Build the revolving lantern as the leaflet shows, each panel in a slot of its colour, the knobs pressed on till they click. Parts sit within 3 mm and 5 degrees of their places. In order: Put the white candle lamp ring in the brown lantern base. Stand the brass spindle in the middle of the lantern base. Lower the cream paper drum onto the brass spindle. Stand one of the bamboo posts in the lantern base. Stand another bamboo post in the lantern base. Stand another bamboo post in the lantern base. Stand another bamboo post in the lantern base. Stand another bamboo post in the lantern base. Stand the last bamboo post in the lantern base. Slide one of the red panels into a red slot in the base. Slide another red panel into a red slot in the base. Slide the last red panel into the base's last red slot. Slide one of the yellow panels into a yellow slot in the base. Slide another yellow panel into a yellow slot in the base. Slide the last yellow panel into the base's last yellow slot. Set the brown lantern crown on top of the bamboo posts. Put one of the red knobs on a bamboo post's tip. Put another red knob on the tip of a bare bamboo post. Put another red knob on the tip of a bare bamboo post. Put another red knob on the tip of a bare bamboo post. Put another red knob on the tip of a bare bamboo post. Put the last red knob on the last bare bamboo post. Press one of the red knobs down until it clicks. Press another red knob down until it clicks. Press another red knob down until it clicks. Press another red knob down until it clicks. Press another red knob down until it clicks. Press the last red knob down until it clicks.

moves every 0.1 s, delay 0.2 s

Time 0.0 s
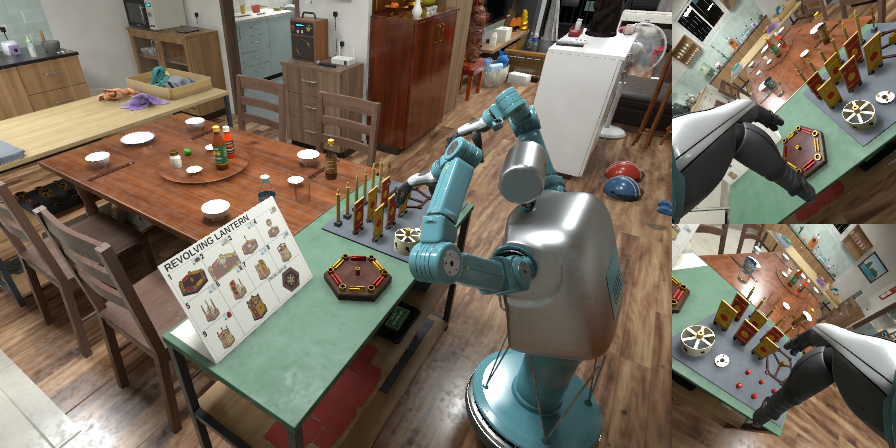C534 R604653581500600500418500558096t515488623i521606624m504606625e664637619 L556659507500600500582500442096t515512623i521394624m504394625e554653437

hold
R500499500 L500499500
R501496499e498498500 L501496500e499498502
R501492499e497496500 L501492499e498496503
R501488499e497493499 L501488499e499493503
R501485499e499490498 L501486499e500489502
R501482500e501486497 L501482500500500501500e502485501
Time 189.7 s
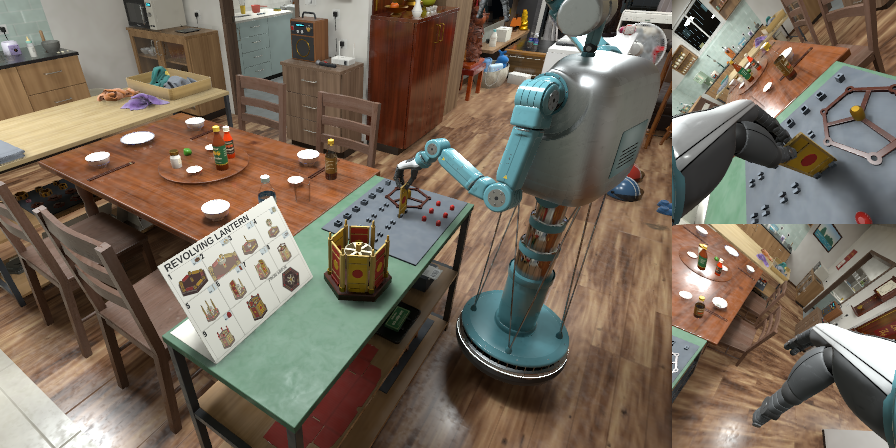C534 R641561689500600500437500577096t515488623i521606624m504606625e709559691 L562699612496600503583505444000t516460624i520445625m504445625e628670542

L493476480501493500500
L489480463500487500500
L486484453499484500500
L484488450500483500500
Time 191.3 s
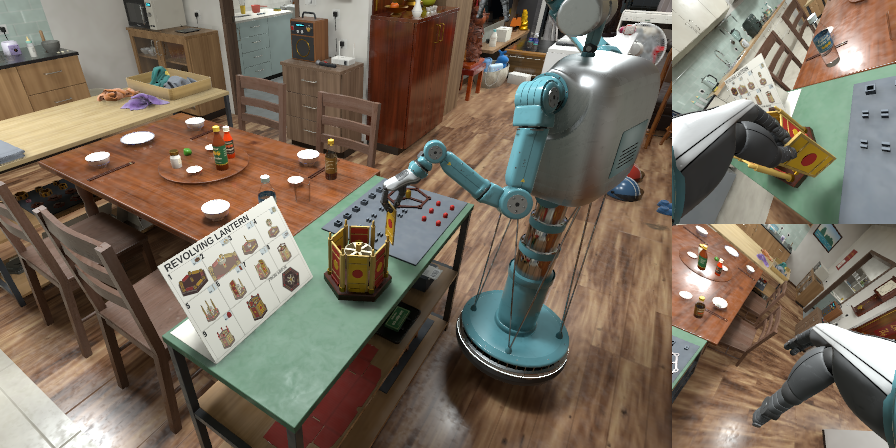C534 R641561689500600500437500577096t515488623i521606624m504606625e709559691 L540681537495600499595505530000t516460624i520445625m504445625e629665525

L488520471500490501500
L493519486499496501500
L497512496499499500500
hold
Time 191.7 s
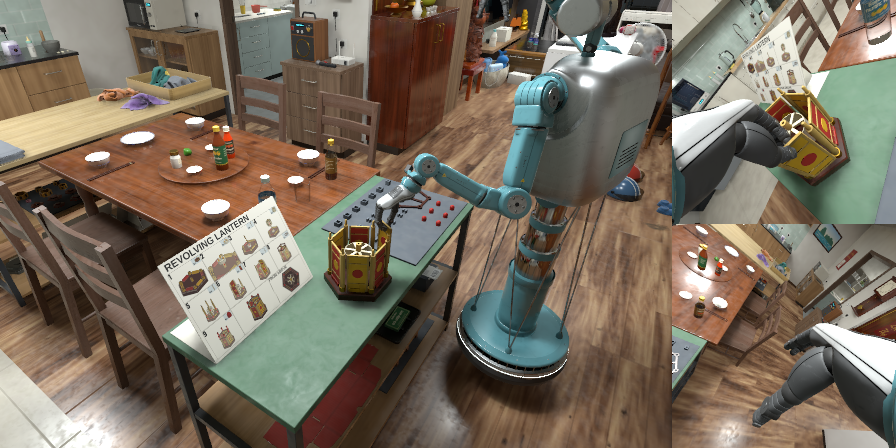C534 R641561689500600500437500577096t515488623i521606624m504606625e709559691 L535688524495600498590505544000t516460624i520445625m504445625e628665525

hold
hold
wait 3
L499501499500502500500
L498502499500503500500
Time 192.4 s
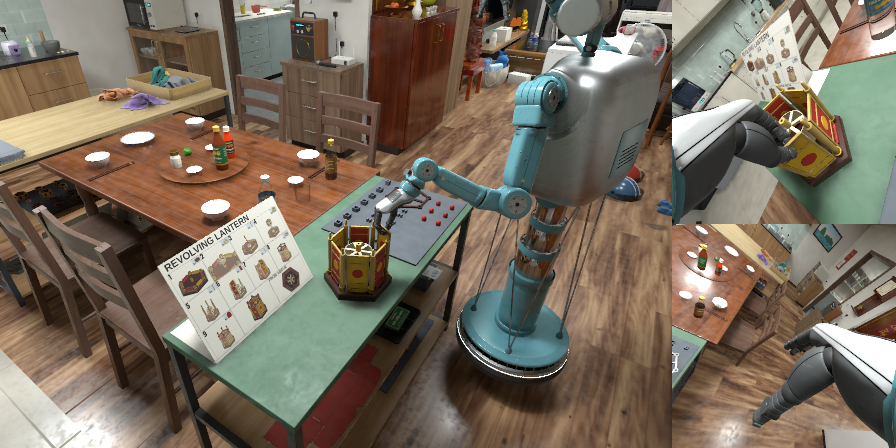C534 R641561689500600500437500577096t515488623i521606624m504606625e709559691 L535690524495600498590505544000t516460624i520445625m504445625e628665525

L498502498499504499500
L497502498499504499500
L495501498500503500500
L493500497
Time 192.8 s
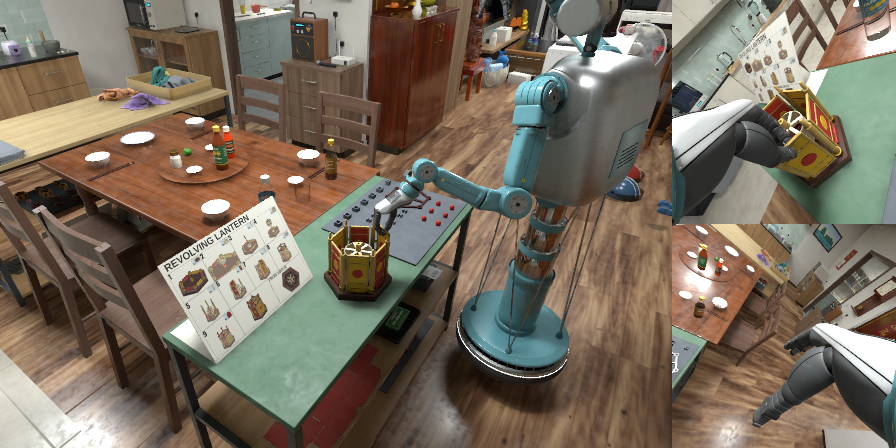C534 R641561689500600500437500577096t515488623i521606624m504606625e709559691 L534690523496600497592505539000t516460624i520445625m504445625e627665523

L494500497
L496500498
L498501499
L499502500
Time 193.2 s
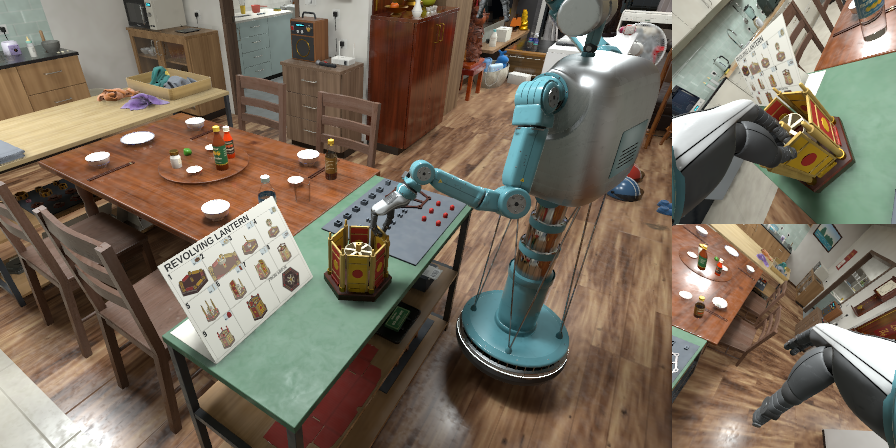C534 R641561689500600500437500577096t515488623i521606624m504606625e709559691 L532691522496600497592505538000t516460624i520445625m504445625e626664523

L500504500
L501506500
L501508500
L500508500
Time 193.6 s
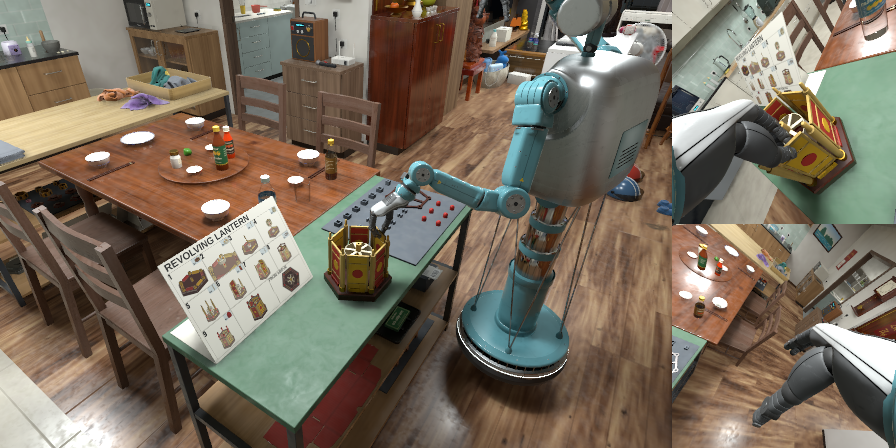C534 R641561689500600500437500577096t515488623i521606624m504606625e709559691 L531692522496600497592505538000t516460624i520445625m504445625e626664523

L500505500
L500502500
hold
hold
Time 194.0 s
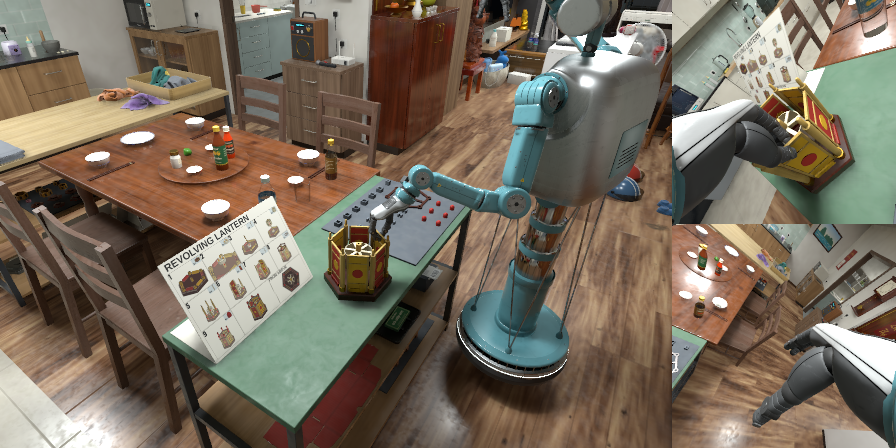C534 R641561689500600500437500577096t515488623i521606624m504606625e709559691 L531694522496600498592505538000t516460624i520445625m504445625e627664524

hold
Lt500503500i500496500m500496500
Lt500504499
Li499496500m500496500
Lt500505500m500497500
Lt500502501i501500500m500499500
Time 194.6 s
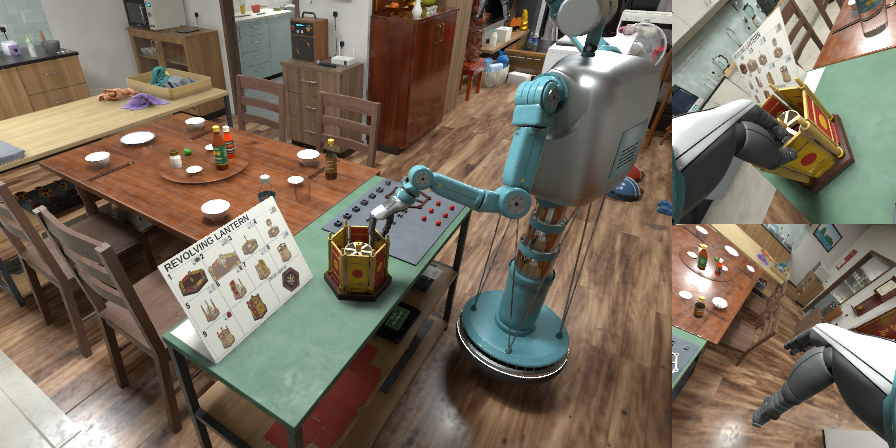C534 R641561689500600500437500577096t515488623i521606624m504606625e709559691 L532694522496600497592505538006t516463623i520441625m504441625e627665524

Li501502500m500501500
hold
Lt499500500
hold
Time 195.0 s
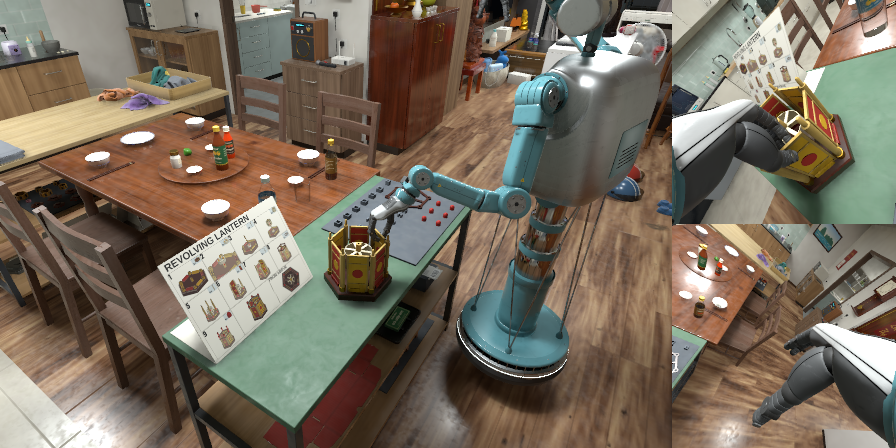C534 R641561689500600500437500577096t515488623i521606624m504606625e709559691 L532694522496600497592505538008t516465624i521442625m504441625e627665524

hold
hold
Lt500506500i501494500m500494500
Lt500512500i501488500m500488500
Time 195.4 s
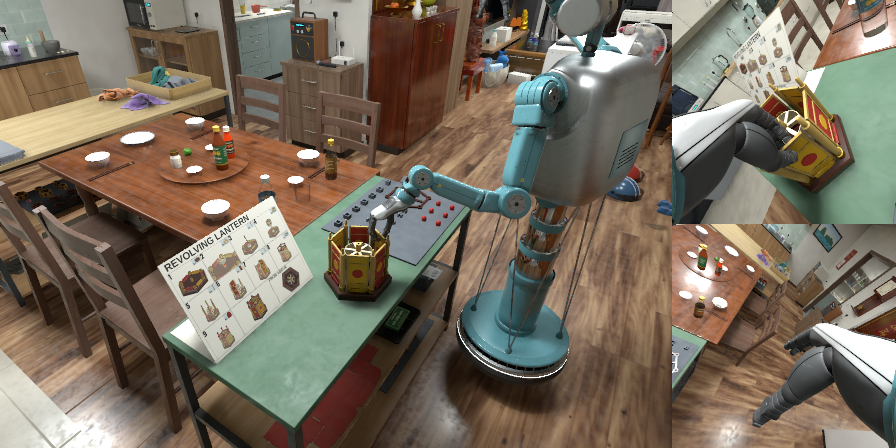C534 R641561689500600500437500577096t515488623i521606624m504606625e709559691 L532694522496600497592505538008t515465624i521442625m504441625e627665524

Lt500516500i500484500m500486500
Lt500513500i500487500m500488500
Lt500507500
hold
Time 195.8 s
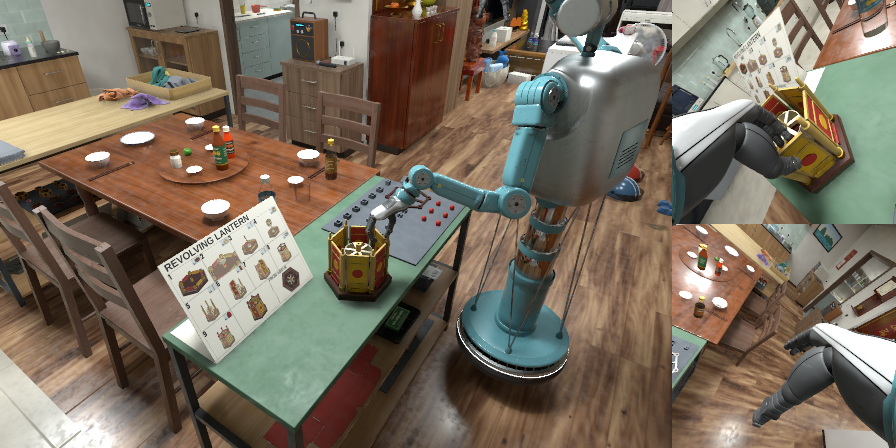C534 R641561689500600500437500577096t515488623i521606624m504606625e709559691 L532694522496600497592505538038t515480624i521426625m504427625e627665524

hold
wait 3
L500493500
L500481500
L501469505500501500500
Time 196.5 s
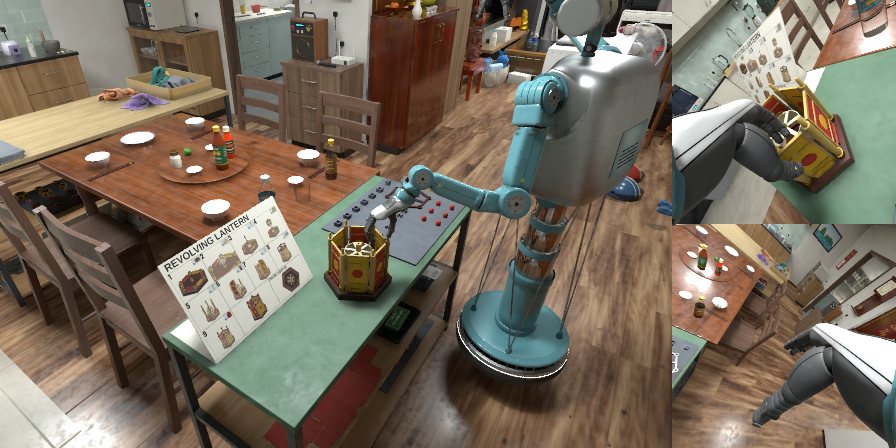C534 R641561689500600500437500577096t515488623i521606624m504606625e709559691 L532694522496600498592505538044t515483624i521424625m504424625e626664523

L505461514500502500500e489494494
L509468526500504499500
L514488539500506499500
L517505548500507499500
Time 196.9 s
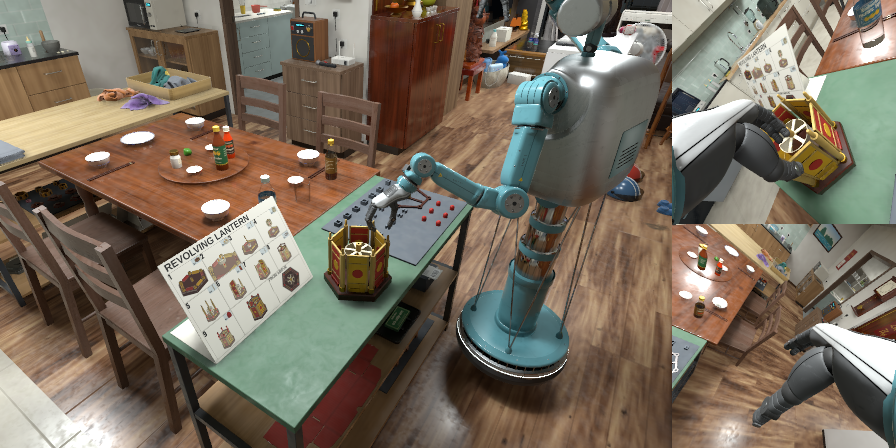C534 R641561689500600500437500577096t515488623i521606624m504606625e709559691 L533681526495600497593505536044t515482624i521423625m504424625e623663522

L518512550500508499500
L518515550500508499500
L517516549501508499500
L517515549501508499500
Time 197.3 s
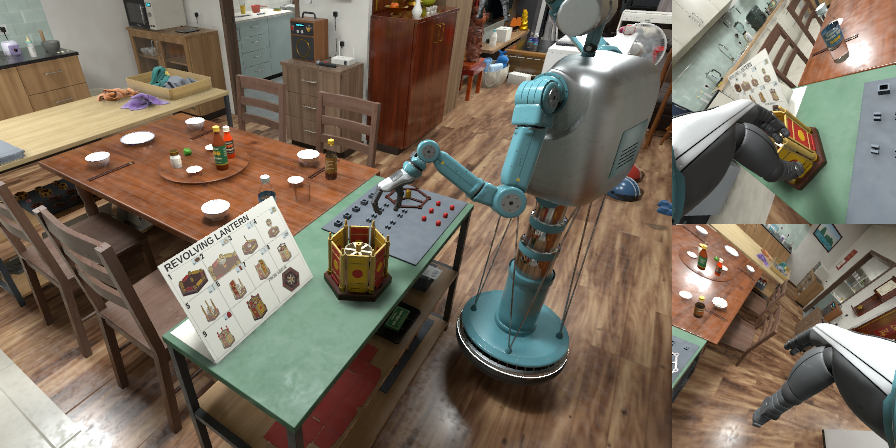C534 R641561689500600500437500577096t515488623i521606624m504606625e709559691 L540683546496600497597504526044t515483624i521423625m504424625e627666528

L517514550501508499500
L518514550501507500500e502503510
L518515550501507500500e497501504
L518516548500508499500
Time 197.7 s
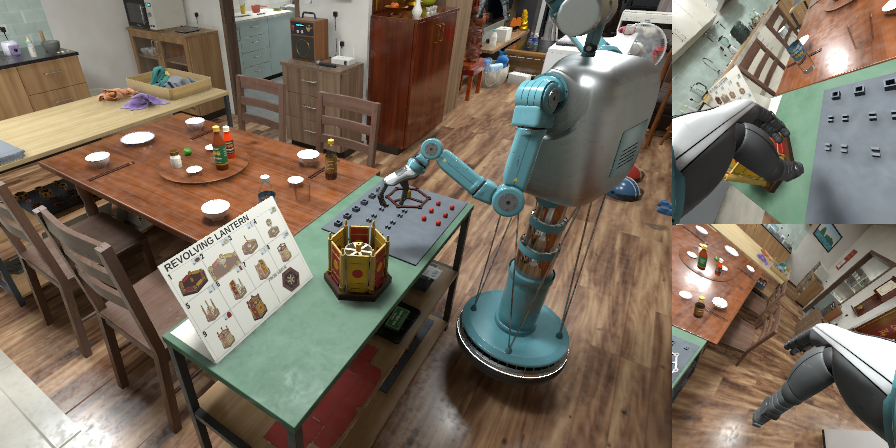C534 R641561689500600500437500577096t515488623i521606624m504606625e709559691 L546689567497600499599503515044t515483624i521423625m504424625e629669535

L517515549500508499500e496502513
L517515550501508499500e492501512
L517515549501508499500e493501515
L518515549501508499500e490500516
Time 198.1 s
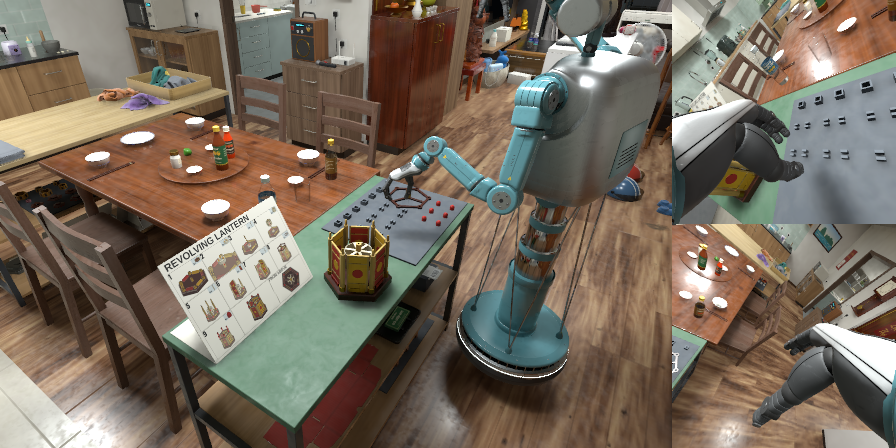C534 R641561689500600500437500577096t515488623i521606624m504606625e709559691 L553695589497600498600503503044t515483624i521423625m504424625e627669540

L518514549501508499500e491500519
L518514549500508499500e489500521
L518515550501508499500e488499523
L517515549501508499500e486497524
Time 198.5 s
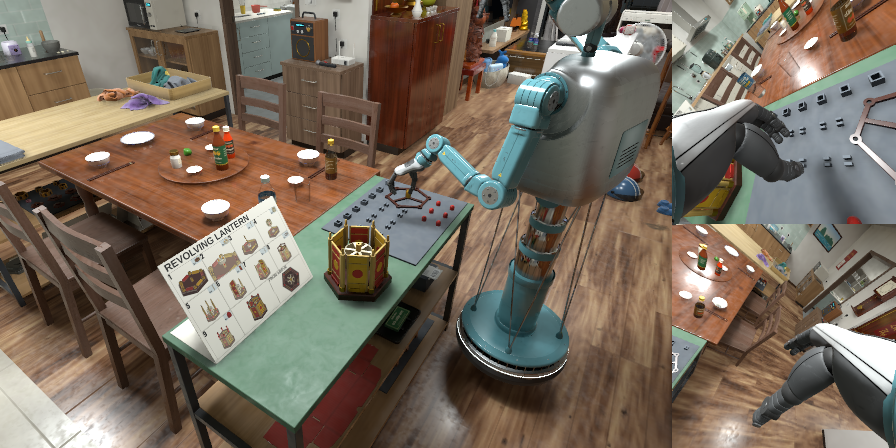C534 R641561689500600500437500577096t515488623i521606624m504606625e709559691 L561702610499600499600501492044t515483624i521423625m504424625e623670548

L517515549501508499500e488496526
L517516548501507499500e488494528
L518518546501507499500e483492527
L513519537501506500500e485492522
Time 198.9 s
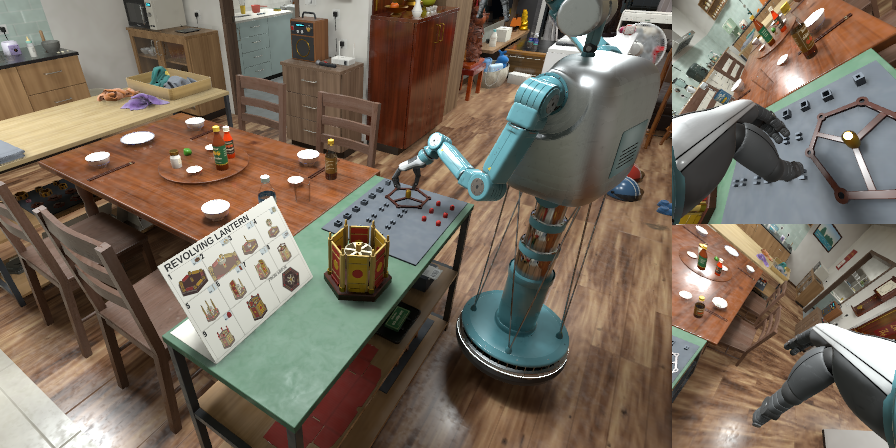C534 R641561689500600500437500577096t515488623i521606624m504606625e709559691 L568709634500600500598500480044t515483624i521423625m504424625e617668559

L507519522500504500500e493496514
L504514510e500499507
L502507503
hold
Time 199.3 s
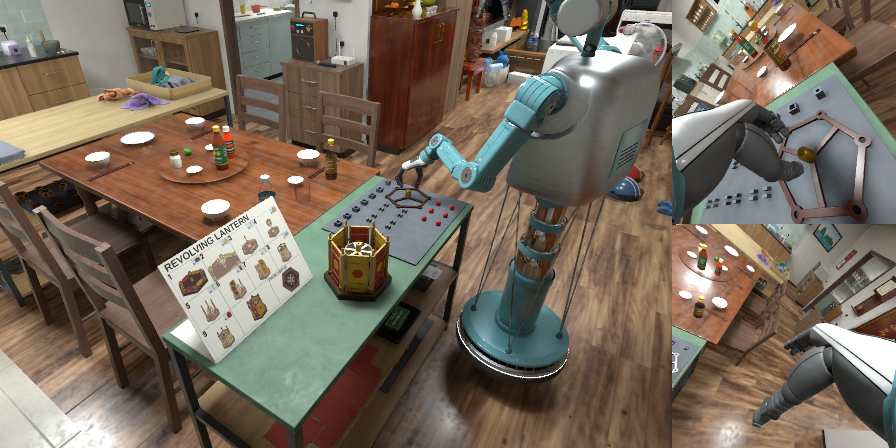C534 R641562689500600500437500577096t515488623i521606624m504606625e709559691 L572716644500600499597500474044t515483624i521423625m504424625e613666567

hold
hold
hold
L500509499t500496500i500504500m500504500e496498498
L500517499t501494499i500502500m500501500e493497499
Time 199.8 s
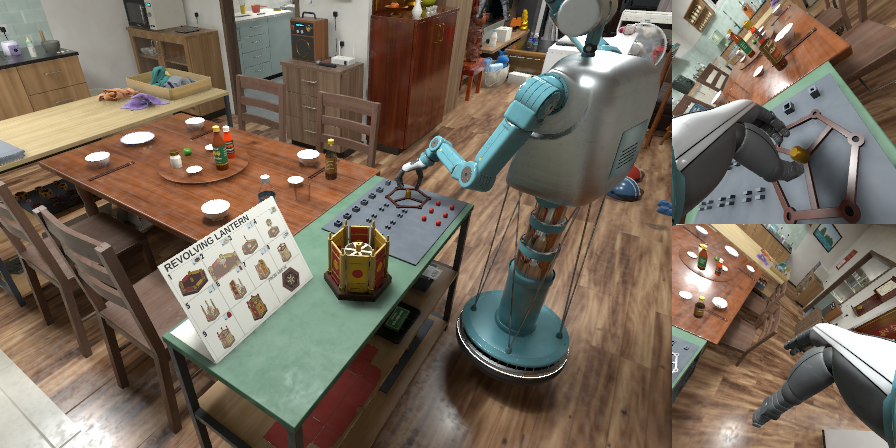C534 R641561689500600500437500577096t515488623i521606624m504606625e709559691 L572717645500600500596500474044t515483624i521423625m504424625e613666567

L500520500t500497500m500501500e495498500
L500517500t500498500i500501500
L500509500t500492499i500505500m500503500
Lt500499500i500500501m500500501
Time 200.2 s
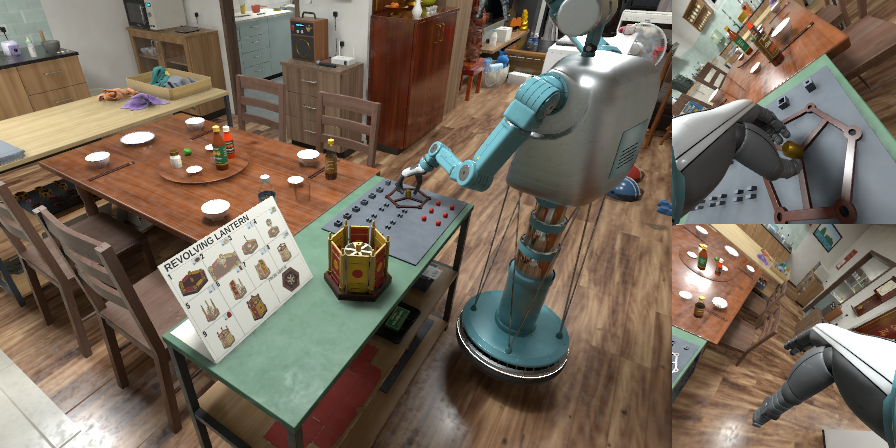C534 R641561689500600500437500577096t515488623i521606624m504606625e709559691 L572725645500600499596500474037t515478624i521426625m504426625e612665567

Lt500494499i500504500m500502500
L500500500t500505501i500499500m500501500
Lt501494501i500506500m500506500
Lt501493500m500505501
Lt501491500m500505501
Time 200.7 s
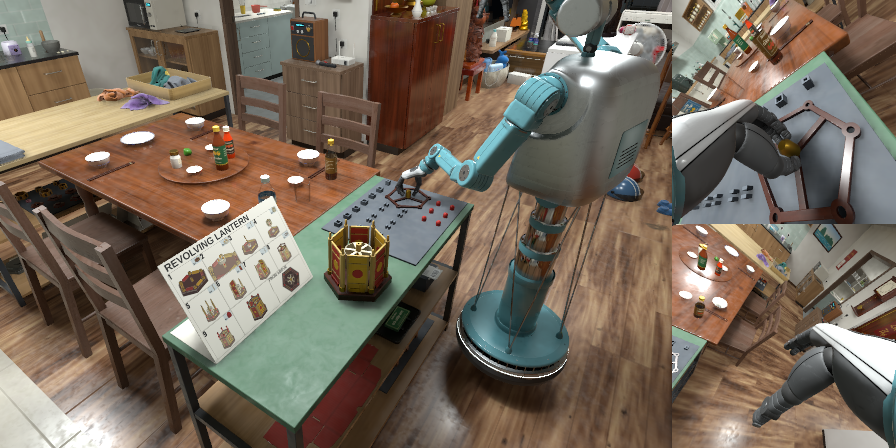C534 R641561689500600500437500577096t515488623i521606624m504606625e709559691 L572725645500600500596500474027t516473625i521431626m504430625e612665567

Li500504501m500505501
Lt500494500i500504501m500506500
Lt501492498m500507499
L500501500t501490498i500507499m500508498
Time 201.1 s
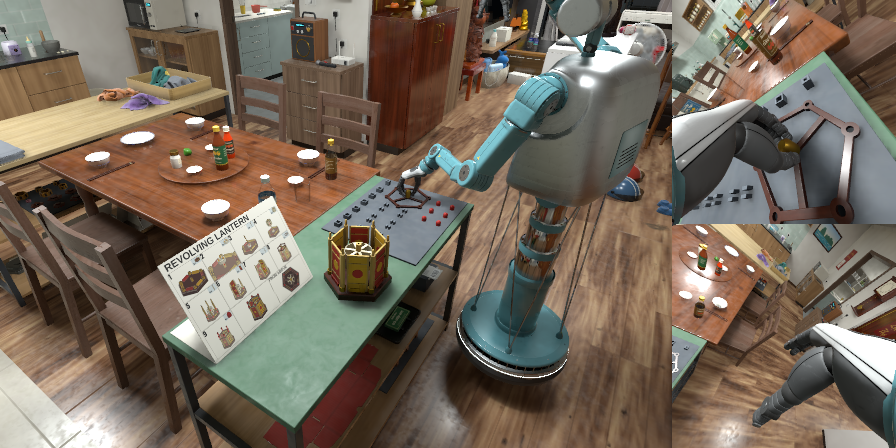C534 R641561689500600500437500577096t515488623i521606624m504606625e709559691 L572725645500600500596500474018t516468625i521434627m504435627e612665567

Lt500492498
hold
Lt499493498
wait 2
L499487497
L497473493
L491463482
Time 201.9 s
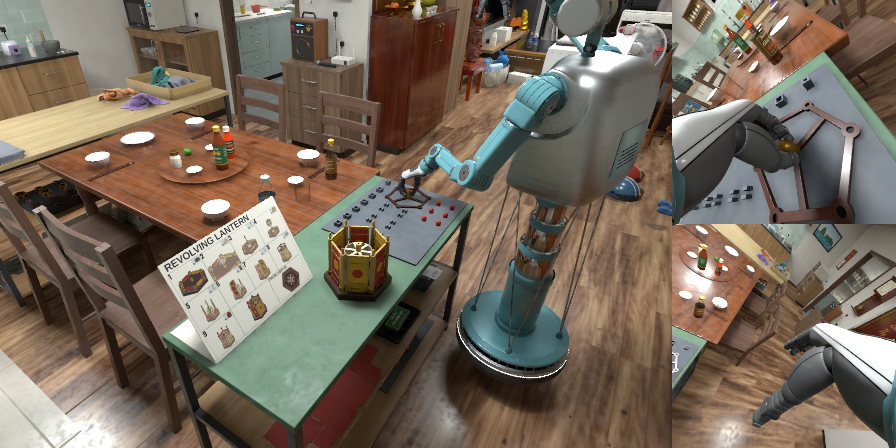C534 R641561689500600500437500577096t515488623i521606624m504606625e709559691 L572725644500600500596500474016t515468625i522436627m504438627e612665566

L485462469
L481465461
L479470456
L478474454e482488456
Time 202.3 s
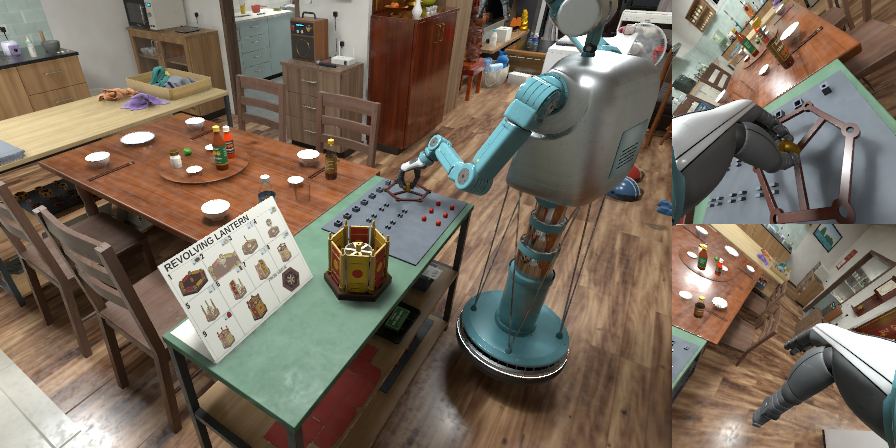C534 R641561689500600500437500577096t515488623i521606624m504606625e709559691 L568710635500600500596500474016t515469625i522436627m504438627e607664554

L478477453
L477479452
L477480452
L477480452
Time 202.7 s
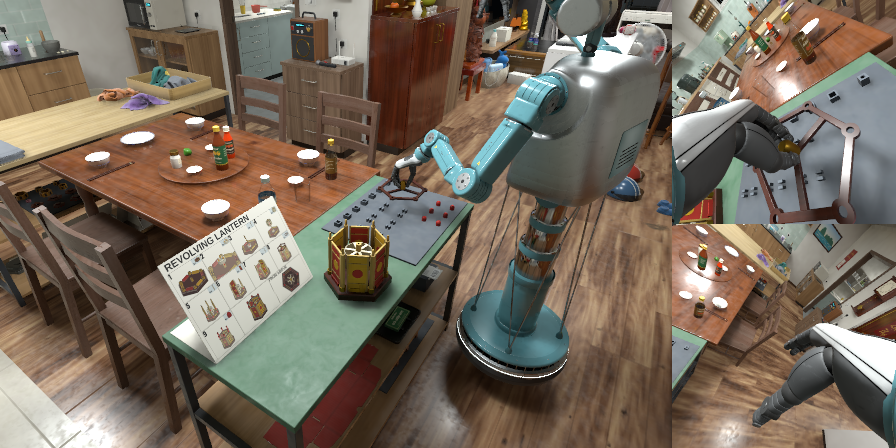C534 R641561689500600500437500577096t515488623i521606624m504606625e709559691 L559699615500600500596500474016t515469625i522436627m504438627e601658535

L477480452
L477479452
L478479452
L478479452500500500500
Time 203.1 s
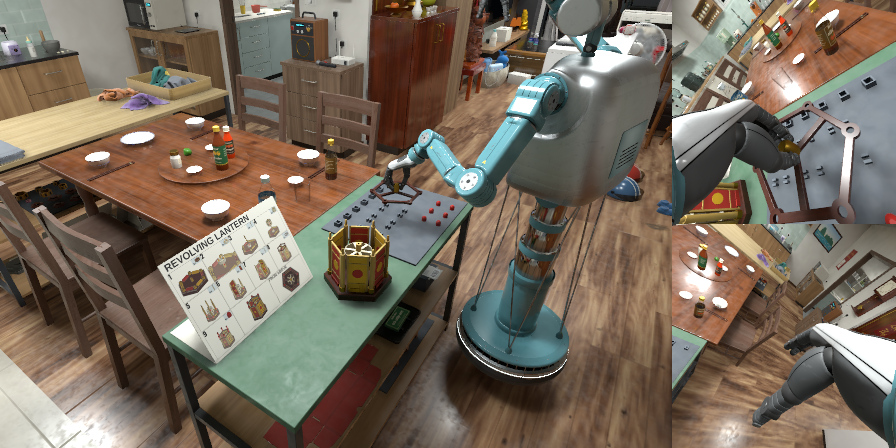C534 R641561689500600500437500577096t515488623i521606624m504606625e709559691 L549689592500600500596500474016t515469625i522436627m504438627e598648516

L478479452
L477480452
L477480452
L477479452
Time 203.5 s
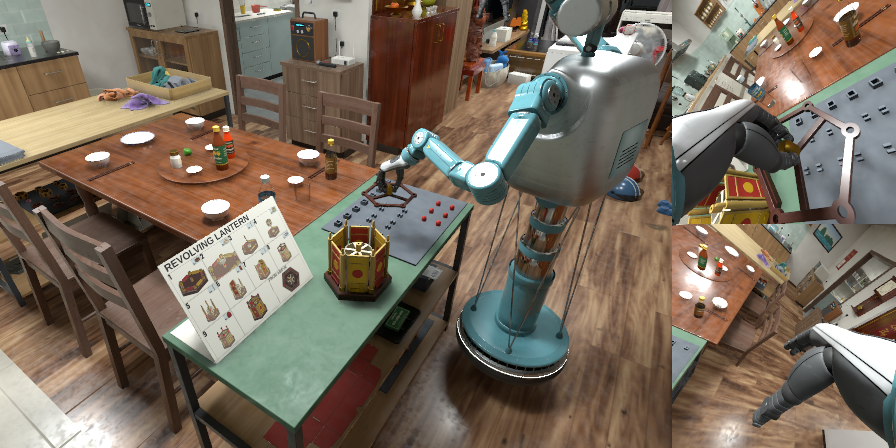C534 R641561689500600500437500577096t515488623i521606624m504606625e709559691 L541682574500600501596500473016t515469625i522436627m504438627e602636501

L477479452
L477480451e511488486
L477480451
L477481451
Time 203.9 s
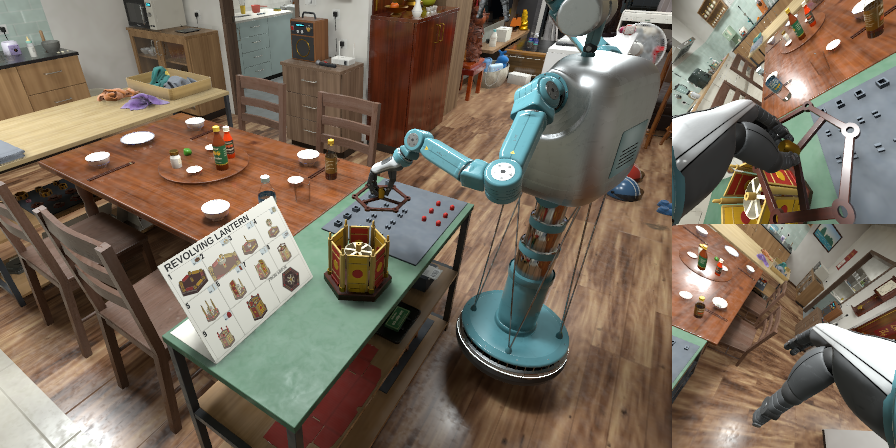C534 R641561689500600500437500577096t515488623i521606624m504606625e709559691 L532673553500600501596500473016t515469625i522436627m504438627e608631494

L477483451
L476489451
L477498451
L480514457
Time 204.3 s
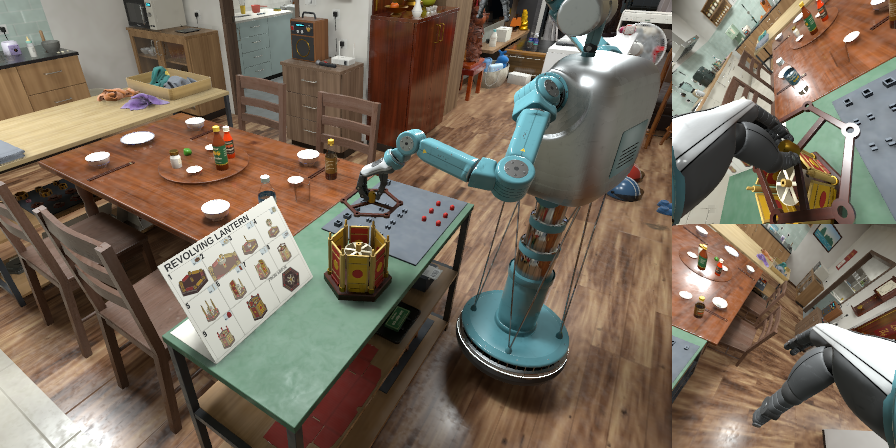C534 R641561689500600500437500577096t515488623i521606624m504606625e709559691 L523665532500600501596500473016t515469625i522436627m504438627e609628491

L484528466
L490532480
L496525492
L500514499
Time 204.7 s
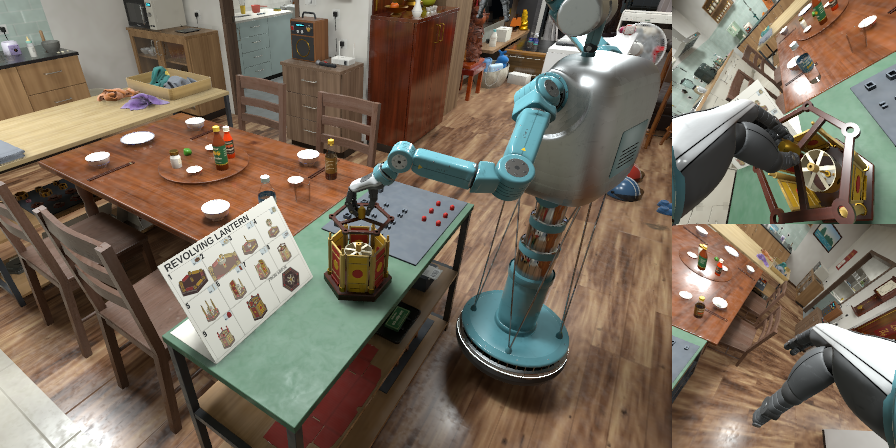C534 R641561689500600500437500577096t515488623i521606624m504606625e709559691 L515673515500600501596500473016t515469625i522436627m504438627e608629493

hold
L500501500
L500500500
Le500496498
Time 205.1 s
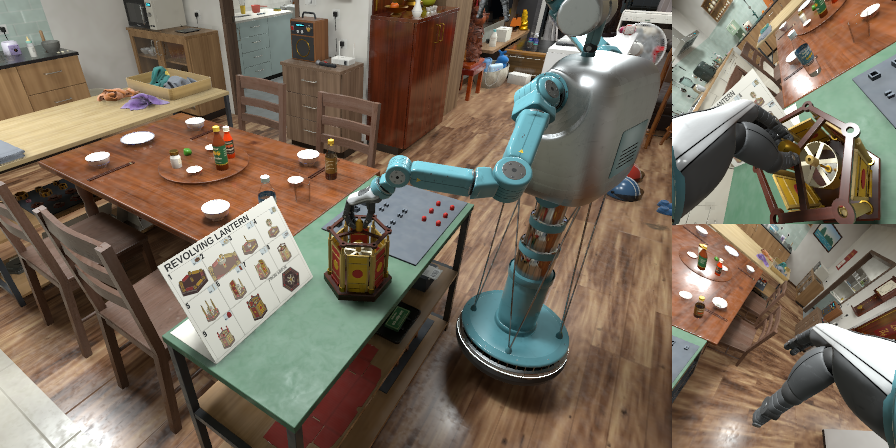C534 R641561689500600500437500577096t515488623i521606624m504606625e709559691 L515678514500600500596500473016t515469625i522436627m504438627e608630493

hold
hold
hold
L499500499500501499500
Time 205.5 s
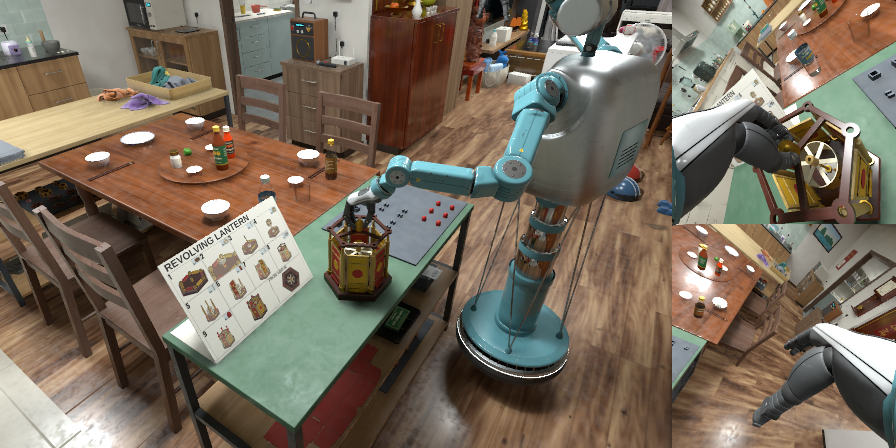C534 R641561689500600500437500577096t515488623i521606624m504606625e709559691 L515678514500600500596500474016t515469625i522436627m504438627e608629493

L499501499501501499500
L499502499501501499500
L500503500
L500503500
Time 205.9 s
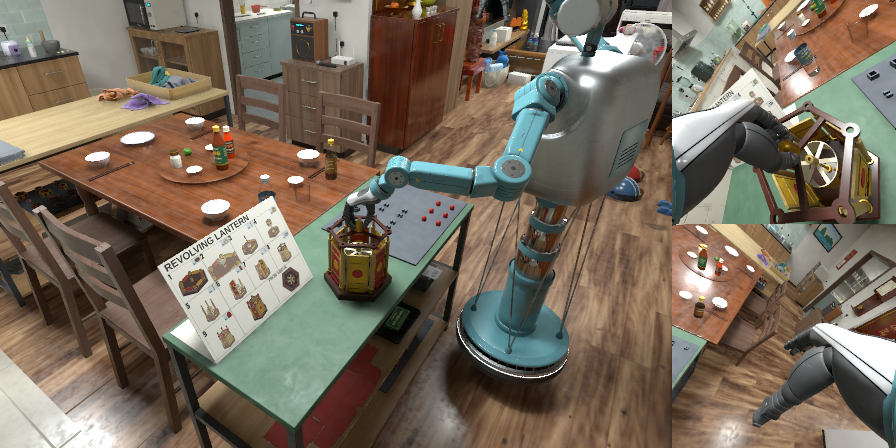C534 R641561689500600500437500577096t515488623i521606624m504606625e709559691 L515679513501600501596499472016t515469625i522436627m504438627e607629493

L500504500
L500505500
L500507500
L500508500
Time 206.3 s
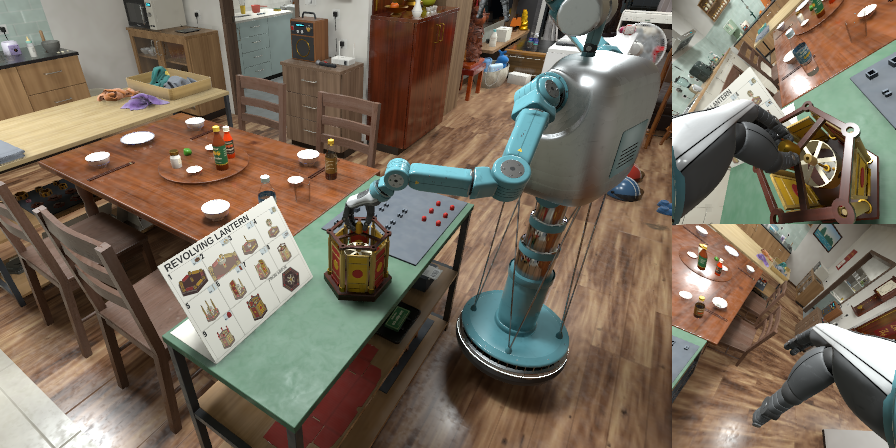C534 R641561689500600500437500577096t515488623i521606624m504606625e709559691 L515681513501600501596499472016t515469625i522436627m504438627e607629493

L500508500
L500508500
L500508500
L500505500
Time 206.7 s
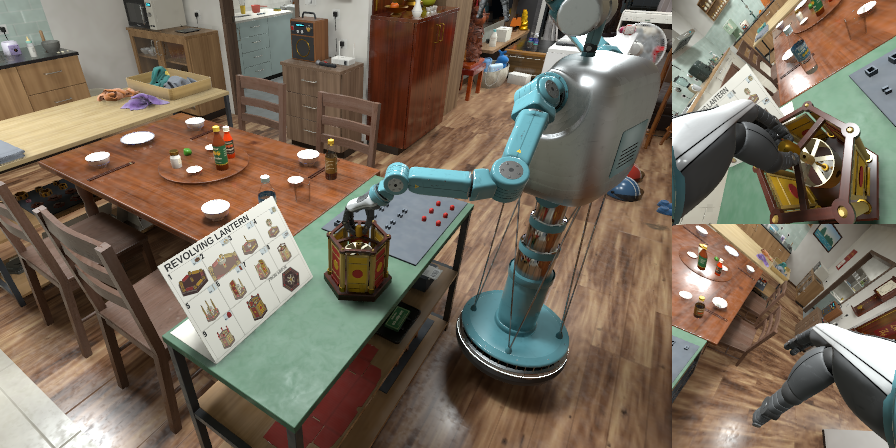C534 R641561689500600500437500577096t515488623i521606624m504606625e709559691 L515684513501600501596499472016t515469625i522436627m504438627e607631494

L500502500
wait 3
L500501500t499498499i500503499m500504498
Lt500499500i500501500m500501500
Lt501500500i500499500m500499500
Lt501500500i500498500m500498500
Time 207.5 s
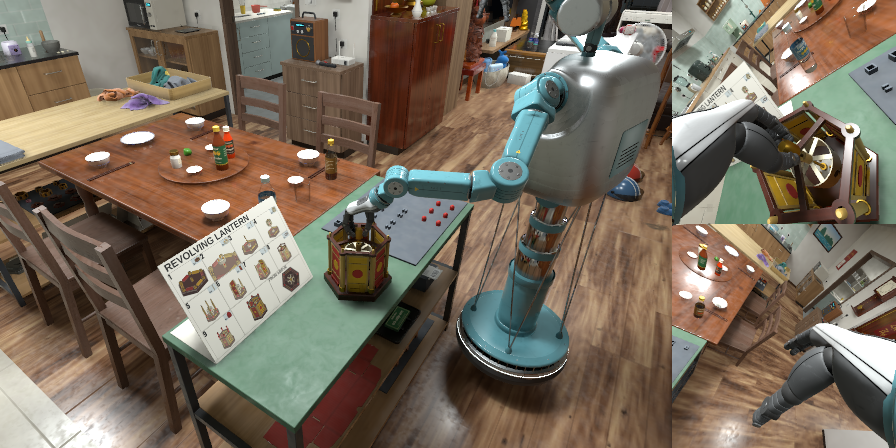C534 R641561689500600500437500577096t515488623i521606624m504606625e709559691 L515685513501600501596499472018t515470625i522437627m504438626e607631494

Lt500501500i500497500m500497500
L500501500t500502500i500497500m500497500
Lt500505500i500494500m500495500
Lt500509499i499492499m500492499
Lt500510499i499491499m501490499
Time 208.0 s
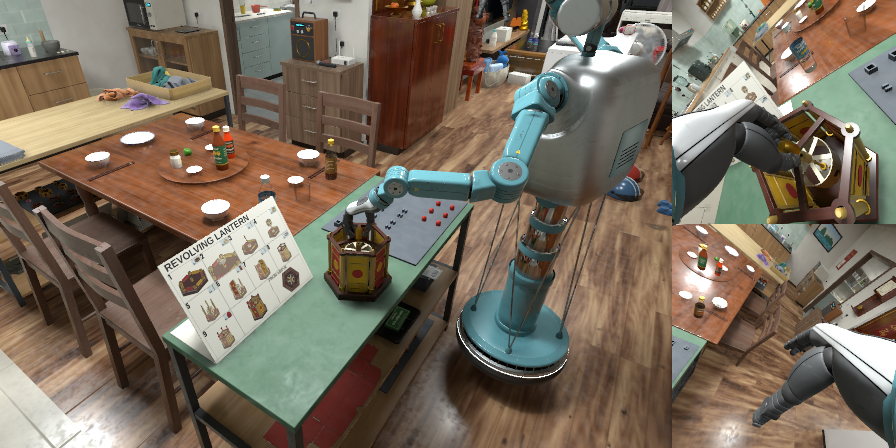C534 R641561689500600500437500577096t515488623i521606624m504606625e709559691 L515686513501600501596499472025t516473625i522432627m503434627e607631494

Li499495499m501493499
Lt500503500
hold
hold
